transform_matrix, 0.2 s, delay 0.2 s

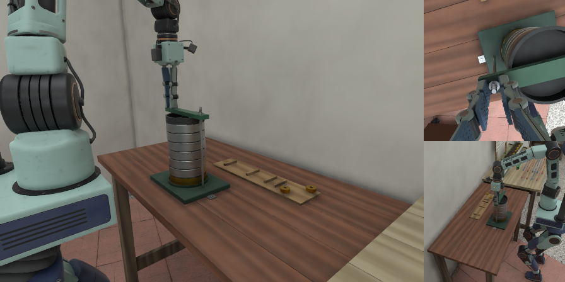R 403 207 265, 0 0 -100, -1 -100 0, 17. Base. Camera -24 -561 373, 59 76 -27, 79 -62 -2
matrix: 1.000 -0.013 0.001 0.403 -0.013 -1.000 0.002 0.207 0.001 -0.002 -1.000 0.265; gripper: 0.017
base: 0.000 0.000 0.000

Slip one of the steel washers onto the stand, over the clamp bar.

matrix: 1.000 -0.011 0.002 0.403 -0.011 -1.000 0.002 0.207 0.002 -0.002 -1.000 0.265; gripper: 0.032
